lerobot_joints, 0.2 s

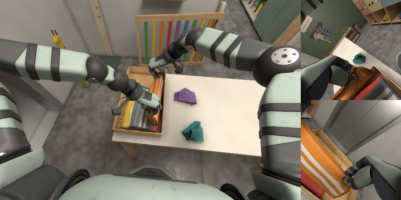R joints 108 12 60 70 30 -37 -96, 561 22 199, 0 0 -100, 8 100 0, 3, tips 13 25 104, 18 40 105, 3 41 107, -11 39 103. L joints 122 36 53 125 19 -13 -89, 370 23 197, 1 -7 -100, 3 100 -7, 4, tips 13 -32 104, 19 -48 105, 3 -48 105, -11 -44 103. Torso joints 747. Base. Head 5 58. Camera 124 7 686, 52 5 -85, 9 -100 0
{"right_j1.pos": 108.0, "right_j2.pos": 12.1, "right_j3.pos": 60.2, "right_j4.pos": 69.6, "right_j5.pos": 30.1, "right_j6.pos": -36.7, "right_j7.pos": -96.0, "right_grip.pos": 4, "right_thumb_x.pos": 12.9, "right_thumb_y.pos": 24.7, "right_thumb_z.pos": 104.2, "right_index_x.pos": 18.5, "right_index_y.pos": 40.2, "right_index_z.pos": 104.9, "right_middle_x.pos": 3.2, "right_middle_y.pos": 40.9, "right_middle_z.pos": 106.9, "right_ring_x.pos": -10.5, "right_ring_y.pos": 38.5, "right_ring_z.pos": 102.8, "left_j1.pos": 122.0, "left_j2.pos": 35.7, "left_j3.pos": 52.6, "left_j4.pos": 125.2, "left_j5.pos": 19.5, "left_j6.pos": -12.8, "left_j7.pos": -88.9, "left_grip.pos": 5, "left_thumb_x.pos": 13.1, "left_thumb_y.pos": -31.7, "left_thumb_z.pos": 103.8, "left_index_x.pos": 19.3, "left_index_y.pos": -48.1, "left_index_z.pos": 104.9, "left_middle_x.pos": 3.4, "left_middle_y.pos": -47.9, "left_middle_z.pos": 105.1, "left_ring_x.pos": -11.0, "left_ring_y.pos": -44.2, "left_ring_z.pos": 102.7, "t1.pos": 747.2, "forward.pos": 0.0, "left.pos": 0.0, "turn_left.pos": 0.0, "pan.pos": 5.0, "tilt.pos": 58.1}

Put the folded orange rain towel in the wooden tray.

{"right_j1.pos": 106.1, "right_j2.pos": 11.9, "right_j3.pos": 59.4, "right_j4.pos": 69.2, "right_j5.pos": 28.7, "right_j6.pos": -35.5, "right_j7.pos": -96.6, "right_grip.pos": 1, "right_thumb_x.pos": 16.3, "right_thumb_y.pos": 54.6, "right_thumb_z.pos": 91.0, "right_index_x.pos": 14.5, "right_index_y.pos": 21.7, "right_index_z.pos": 94.7, "right_middle_x.pos": 4.6, "right_middle_y.pos": 29.4, "right_middle_z.pos": 100.5, "right_ring_x.pos": -10.5, "right_ring_y.pos": 38.2, "right_ring_z.pos": 102.6, "left_j1.pos": 119.5, "left_j2.pos": 35.0, "left_j3.pos": 51.3, "left_j4.pos": 124.7, "left_j5.pos": 18.3, "left_j6.pos": -10.7, "left_j7.pos": -90.9, "left_grip.pos": 0, "left_thumb_x.pos": 16.0, "left_thumb_y.pos": -58.0, "left_thumb_z.pos": 89.9, "left_index_x.pos": 17.1, "left_index_y.pos": -33.4, "left_index_z.pos": 98.6, "left_middle_x.pos": 4.1, "left_middle_y.pos": -38.8, "left_middle_z.pos": 100.8, "left_ring_x.pos": -10.5, "left_ring_y.pos": -42.8, "left_ring_z.pos": 102.6, "t1.pos": 747.2, "forward.pos": 0.1, "left.pos": -0.2, "turn_left.pos": 0.0, "pan.pos": 5.0, "tilt.pos": 58.0}
